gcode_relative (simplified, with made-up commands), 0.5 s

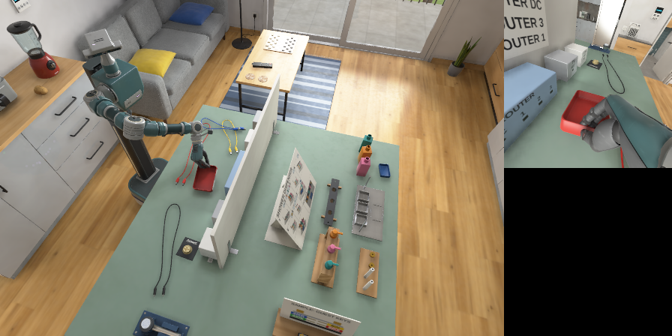R 667 -43 934, 40 11 -91, 25 -97 0, 0, tips 15 40 123, 24 52 126, 5 52 125, -10 41 57, -22 41 52. Base. Camera 1439 -786 2289, -32 51 -80, 85 53 -1

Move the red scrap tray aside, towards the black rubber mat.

G91 G1 X-0.3 Y-17.1 Z6.4
M100 (ring) -0.5 2.5 -1.5
M100 (little) -0.4 1.2 -0.1
